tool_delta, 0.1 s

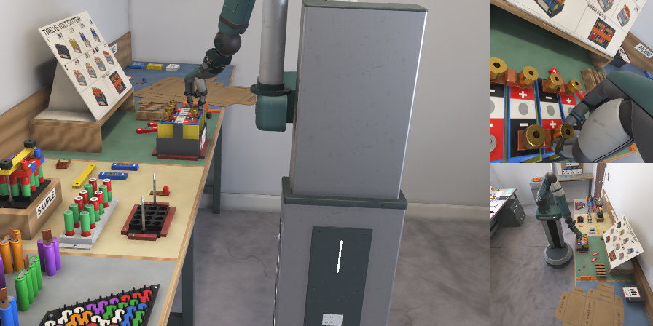R -131 479 1646, 0 100 2, -73 -1 68, 9, tips 15 30 124, 15 63 125, 7 45 74. Base. Camera 1431, 1 37 93, 100 -4 0

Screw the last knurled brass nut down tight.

R500500500500500500506t501496500i500504500m500500500 B500500500
